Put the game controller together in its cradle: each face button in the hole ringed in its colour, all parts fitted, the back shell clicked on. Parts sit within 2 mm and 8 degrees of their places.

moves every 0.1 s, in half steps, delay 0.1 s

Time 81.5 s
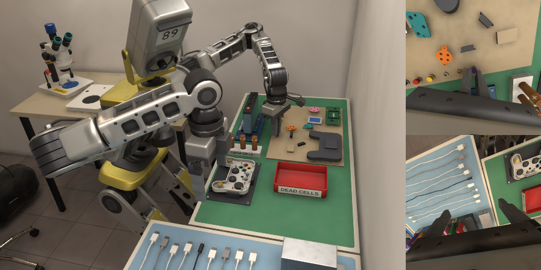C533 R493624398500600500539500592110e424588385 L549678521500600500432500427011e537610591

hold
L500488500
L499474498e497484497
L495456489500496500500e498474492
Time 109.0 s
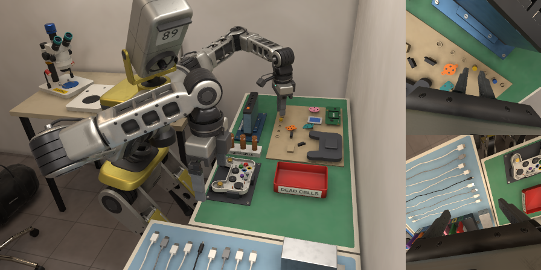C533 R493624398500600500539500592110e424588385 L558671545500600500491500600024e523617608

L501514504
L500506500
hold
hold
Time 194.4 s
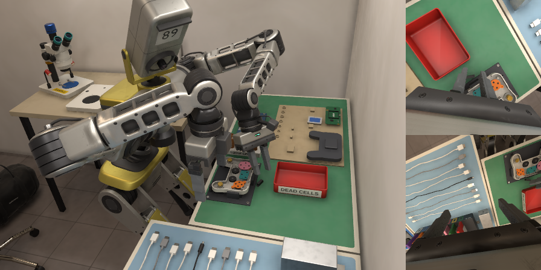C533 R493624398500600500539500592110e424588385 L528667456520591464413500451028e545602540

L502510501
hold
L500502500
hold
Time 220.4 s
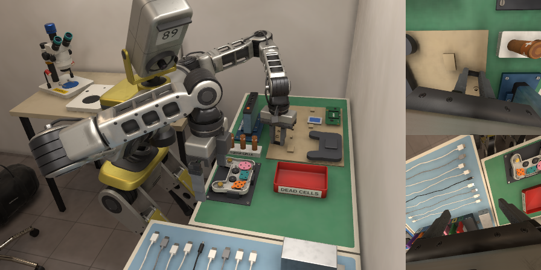C533 R493624398500600500539500592110e424588385 L548680509500600500414500551024e544614580

hold
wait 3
L500490500
L499476498
L498460494
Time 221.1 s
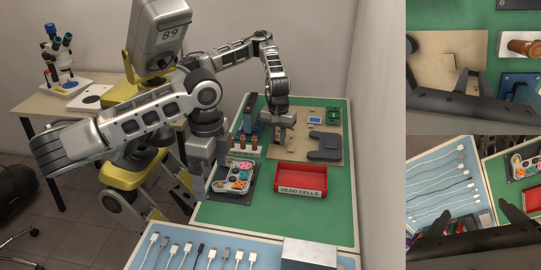C533 R493624398500600500539500592110e424588385 L548680509500600500414500551023e543614580

L496450487e499472490
L490450461e508470464
L483464438e515476441
L482500441e516490443
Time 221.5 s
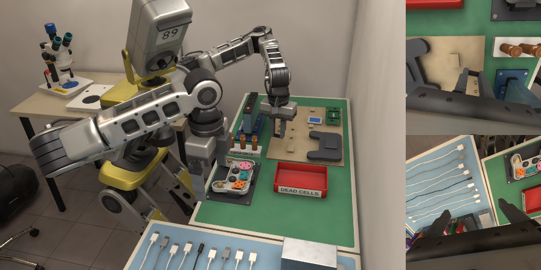C533 R492623398500600500539500592110e424588385 L547670505500600500414500551023e544609576

L488530460
L494540481
L498534492
L499522498
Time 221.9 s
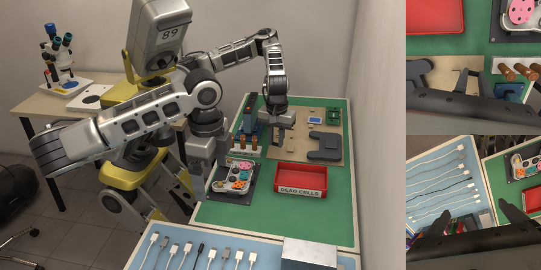C533 R493624398500600500539500592110e424588385 L544673496500600500414500551023e547609567

L500512500
hold
hold
L500500500
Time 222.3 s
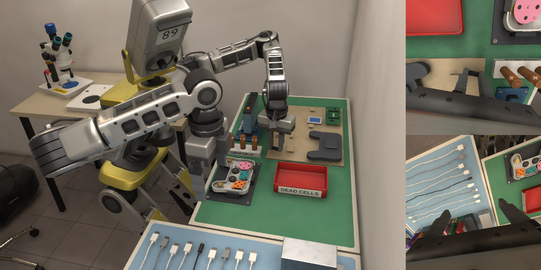C533 R493624398500600500539500592110e424588385 L544677495500600500414500551023e547611566

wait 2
L500506500
L498512501
L498514501
L499514498
L499510498
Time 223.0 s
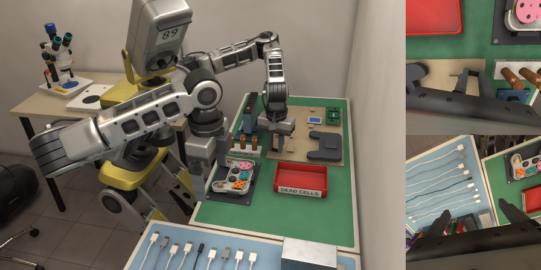C533 R493624398500600500539500592110e424588385 L544679495500600500414500551023e547612566

L500506500
hold
hold
hold
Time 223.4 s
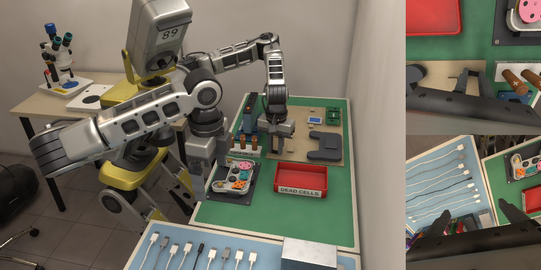C533 R493624398500600500539500592110e424588385 L544680495500600500414500551023e547612566

L500500500500500500510
hold
L500500500500500500509
hold
hold
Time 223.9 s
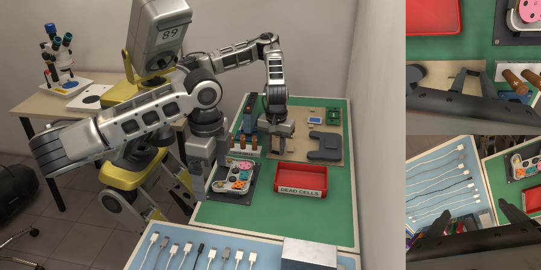C533 R493624398500600500539500592110e424588385 L544680495500600500414500551032e547613566

hold
L500494500
L500482500
L500468500496500501500
L500456500491500505500
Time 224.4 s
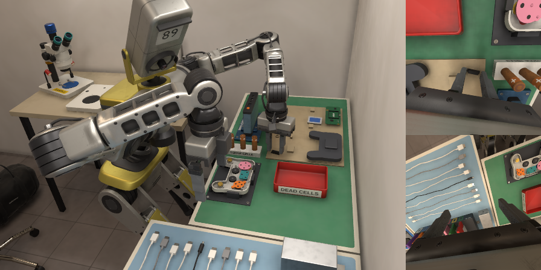C533 R493624398500600500539500592110e424588385 L544678495500600500414500551032e547612566

L499462498477500513496
L499478496458500526500
L497492497444500534500
L498496499440500537500
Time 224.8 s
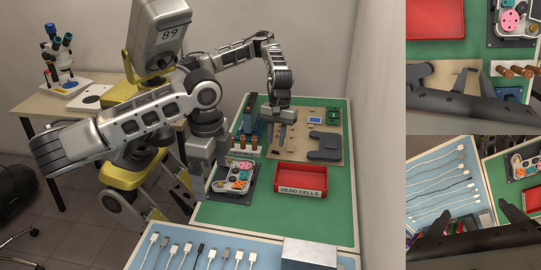C533 R493624398500600500539500592110e424588385 L544671495487597478414500551028e545614576

L499496498438500538500e461554579
L502494499438500536500
L502494501443498532500
L502496501452498527500
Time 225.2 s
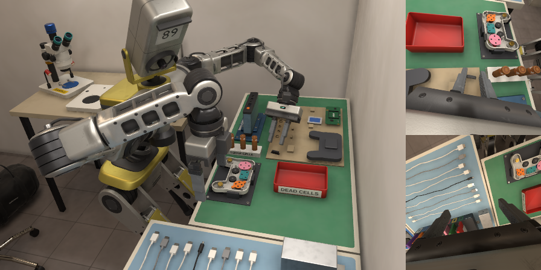C533 R493624398500600500539500592110e424588385 L544670495464571439414500551028e537625593

L502502499466500519500
L500512500480500510500
L498518501491500505500
L498516501
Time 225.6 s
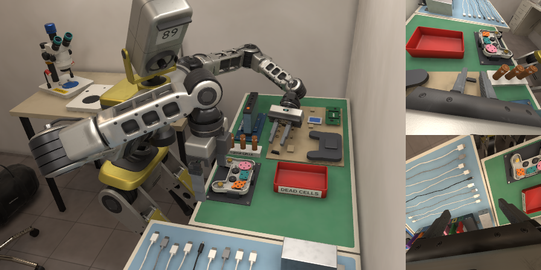C533 R493624398500600500539500592110e424588385 L544672495457550425413500550028e533633598

hold
hold
L500502500
hold
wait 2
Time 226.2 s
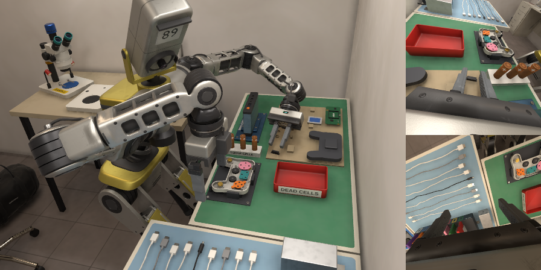C533 R493624398500600500539500592110e424588385 L544673495457550425414500550028e533634598

L500486500
L500476500504502499500
L499482498520502490500
L497496497537500478506
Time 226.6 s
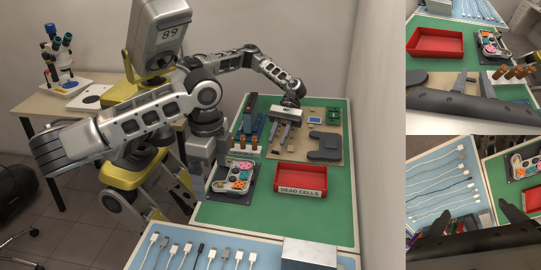C533 R493624398500600500539500592110e424588385 L544670495457556429414500551028e534631597

L497504497553500469500e531446465
L500508500565500461500
L502506501571500457500
L503504503569498458500
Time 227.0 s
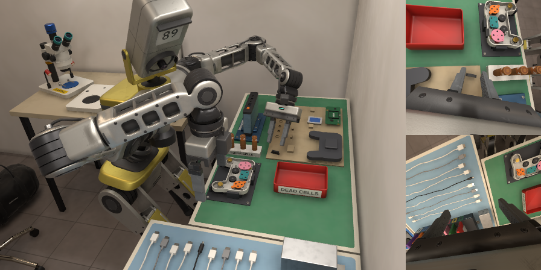C533 R493624398500600500539500592110e424588385 L544671494474586456414500551034e539623590

L503504503560498465500
L503504503550498472500
L503510503532500482500
L501516502517500488500
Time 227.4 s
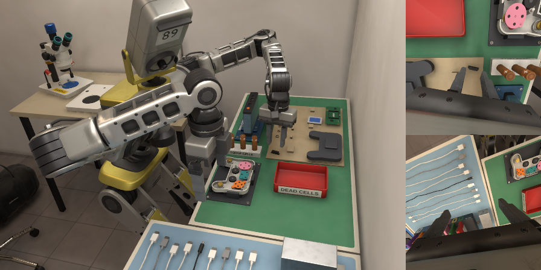C533 R493624398500600500539500592110e424588385 L544672495497600495414500550034e546611571

L498518501507500496500
L498514499
L500508500
hold
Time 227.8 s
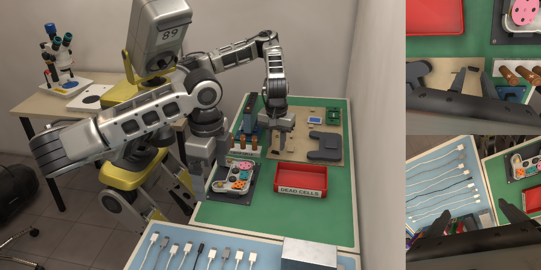C533 R493624398500600500539500592110e424588385 L544675495500600500414500551034e547611566

hold
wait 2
L500504500
L498510501500502500500
L498516501e501500496
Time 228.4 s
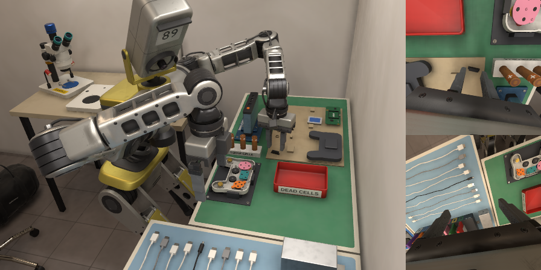C533 R493624398500600500539500592110e424588385 L544676495500600500414500551034e547611567

L499516498
L499514498
L500514500
L500510500
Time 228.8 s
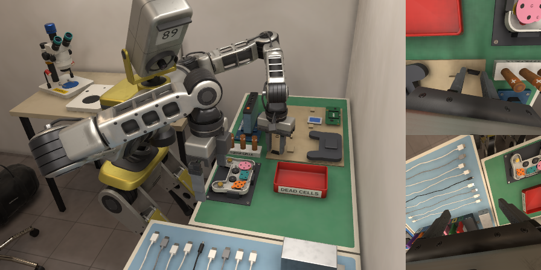C533 R493624398500600500539500592110e424588385 L544679495500600500414500551034e547611566

L500506500
L500504500
hold
hold
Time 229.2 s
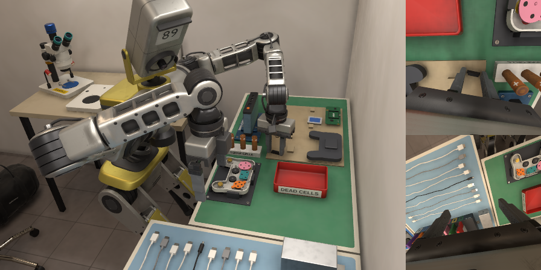C533 R493624398500600500539500592110e424588385 L544680495500600500414500551034e547612566

L500500500500500500490
hold
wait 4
L500500500500500500495
hold
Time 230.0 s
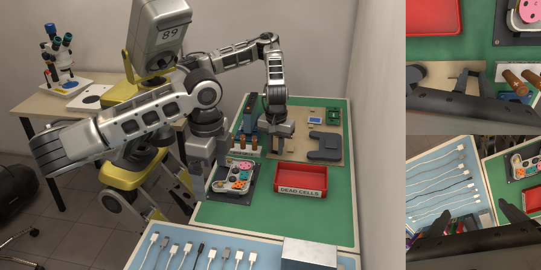C533 R493624398500600500539500592110e424588385 L544680495500600500414500551024e547612566

hold
hold
L500488500
L501474502500498500500
L502458506500486500500
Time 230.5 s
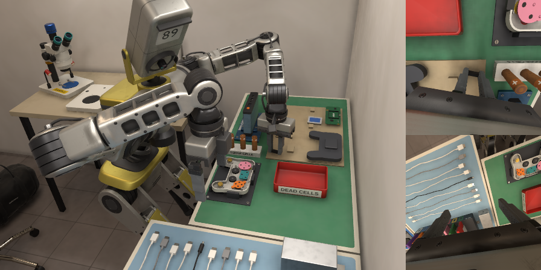C533 R493624398500600500539500592110e424588385 L544679495500600500414500551023e547612566

L503450510500472500500
L505454515500452500500
L506466521500436500500
L508480525501430502500e489482524
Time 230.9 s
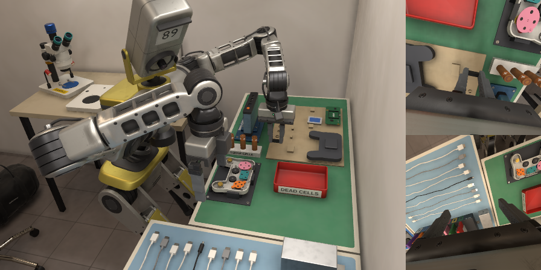C533 R492624398500600500539500592110e424588385 L545669498500600500404500527023e546608569

L508488525500428500500
L508494525500428500500
L508500525500428500500
L508508525502428499500
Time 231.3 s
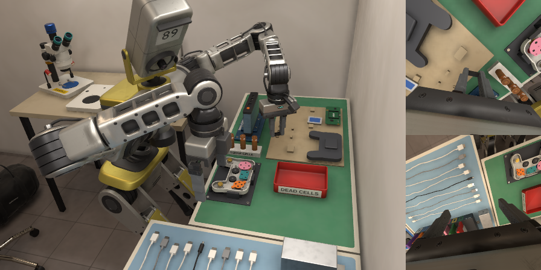C533 R493624398500600500539500592110e424588385 L546667503500600500403500474023e544605574

L507514523502430499500
L506522519500440500500
L505530515500452500500
L504532511500468500500e499506504
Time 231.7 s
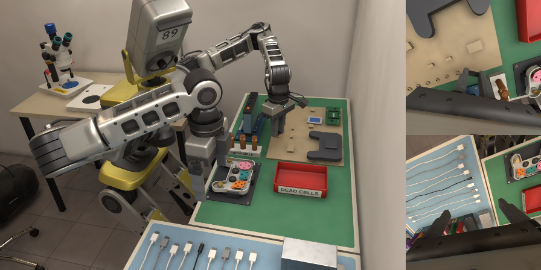C533 R493624398500600500539500592110e424588385 L548671508500600500426500433023e542606578

L502532506500482500500
L501524502
L500514500500498500500
L500506500
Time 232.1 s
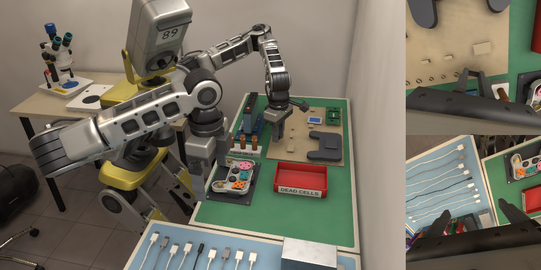C533 R493624398500600500539500592110e424588385 L548676509500600500434500425023e542608579

hold
hold
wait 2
L500504500
L500510500
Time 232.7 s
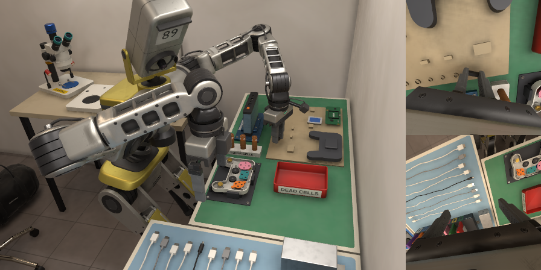C533 R493624398500600500539500592110e424588385 L548677509500600500434500424023e543608579

L500514500
L500512500
L500508500
L500506500
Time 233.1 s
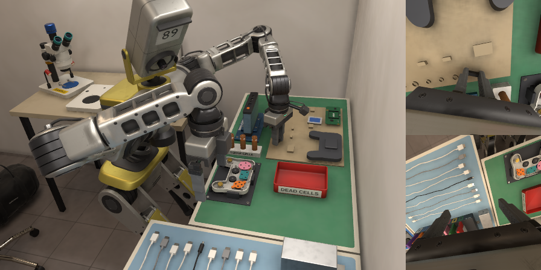C533 R493624398500600500539500592110e424588385 L548679509500600500434500424023e543609579

hold
hold
hold
L500500500500500500510
hold
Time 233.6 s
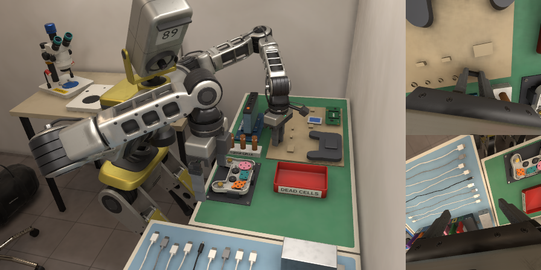C533 R493624398500600500539500592110e424588385 L548680509500600500434500424023e543610579

L500500500500500500504
hold
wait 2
L500494500
L500484500
